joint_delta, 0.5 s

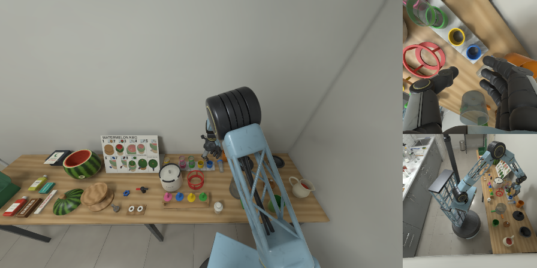R joints -48 45 -18 96 18 44 50, 635 407 152, -2 -1 -100, 88 -48 -1, 49, tips 0 -37 176, 30 35 178, 0 35 178, -30 36 178. Torso joints 574. Base. Head 22 41. Camera 18 235 933, 70 28 -66, 37 -93 0

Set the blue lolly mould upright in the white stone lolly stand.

R515505464542564457614501t500500500i500500500m500500500r500500500 B500500500
